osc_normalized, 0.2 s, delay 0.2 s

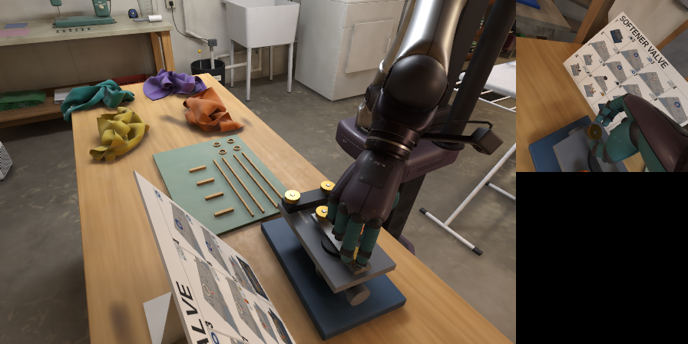R 517 392 138, 3 2 -100, 89 46 4, 32, tips 14 23 125, 24 70 126, 7 70 125, -10 40 66, -22 40 59. Base. Camera 793 585 492, -38 -71 -59, -89 46 1

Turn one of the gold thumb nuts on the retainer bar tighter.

[-0.019, -0.232, 0.066, -0.001, 0.000, 0.191, 0.33, 0.000, 0.000, 0.000, 0.000, 0.000, 0.000, 0.000, 0.000, 0.000, 0.000, 0.000, 0.000, 0.000, 0.000, 0.000, 0.000, 0.000, 0.000]
